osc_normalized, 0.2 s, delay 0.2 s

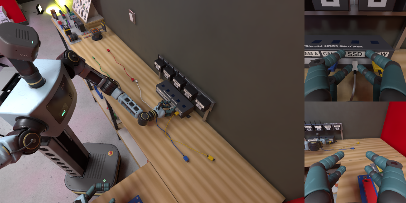R 396 -362 1075, 83 52 -21, 53 -85 0, 44, tips 19 -30 131, 19 30 131, -19 29 131, -19 -30 131. L 652 215 905, 76 62 -21, 63 -77 0, 40, tips 19 29 131, 19 -28 131, -19 -12 130, -19 11 130. Base. Camera 580 -488 1852, -5 62 -79, 100 7 0

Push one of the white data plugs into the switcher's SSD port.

[0.001, 0.003, 0.001, 0.000, 0.000, 0.000, 0.22, 0.000, 0.000, 0.000, 0.000, 0.000, 0.000, 0.000, 0.000, 0.000, 0.000, 0.000, 0.000, -0.019, -0.013, -0.002, 0.000, 0.000, 0.000, 0.28, 0.000, 0.000, 0.000, 0.000, 0.000, 0.000, 0.000, 0.000, 0.000, 0.000, 0.000, 0.000, 0.000, 0.000, 0.000]
